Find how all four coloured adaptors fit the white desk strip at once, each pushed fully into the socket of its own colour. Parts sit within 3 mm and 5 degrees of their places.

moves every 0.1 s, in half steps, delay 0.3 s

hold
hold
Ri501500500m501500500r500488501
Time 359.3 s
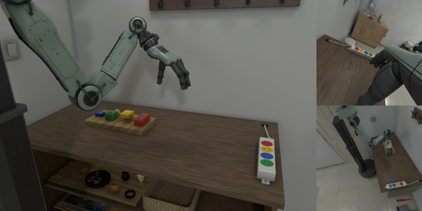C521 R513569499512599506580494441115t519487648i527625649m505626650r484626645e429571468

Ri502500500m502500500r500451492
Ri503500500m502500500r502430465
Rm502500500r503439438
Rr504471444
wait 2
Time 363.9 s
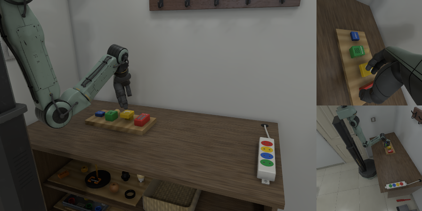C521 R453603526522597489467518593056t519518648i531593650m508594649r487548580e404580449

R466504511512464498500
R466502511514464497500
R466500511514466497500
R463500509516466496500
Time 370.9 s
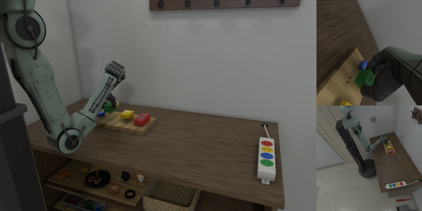C521 R434606543520587545409500541039t519527648i531585650m509586649r487549572e411608458

R500498500
Rr499501498
hold
hold
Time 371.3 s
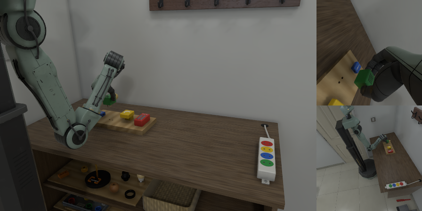C521 R433600543520587545409500541039t520527648i531585650m509586649r487550569e413607461

Rr500501500 B500500498
B500500493
R500500500 B500500486
B500500479
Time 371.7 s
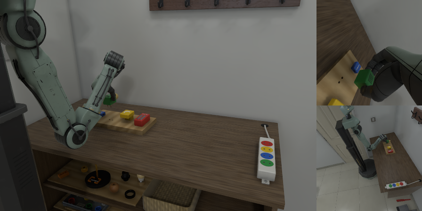C521 R434600543520587545409500541039t520527648i531585650m509586649r486551568e413607461

B500500472
R502500499 B500500465
B500500459
B500500454
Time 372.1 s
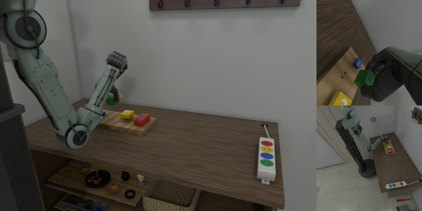C521 R441600540523587544411500546039t520527648i531585650m509586649r486551568e416607459

B500500450
B500500445
B500500441
B500500438
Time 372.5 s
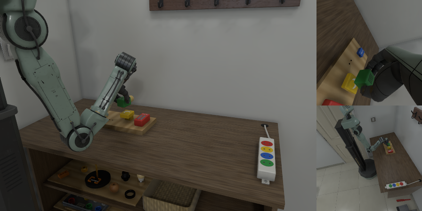C521 R457600531529587540419500558039t520527648i531585650m509586649r486551568e421607455

R502500499500502500500 B500500436
B500500434
B500500434
Rt506543484 B500500434
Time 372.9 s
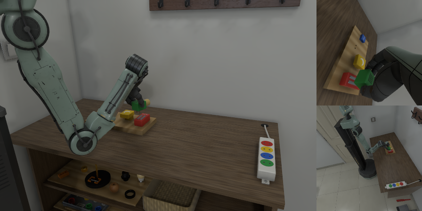C521 R477600517536587534432500573039t520527648i531585650m509586649r486551568e427607449

B500500435
B500500436
B500500439
R498498501 B500500442
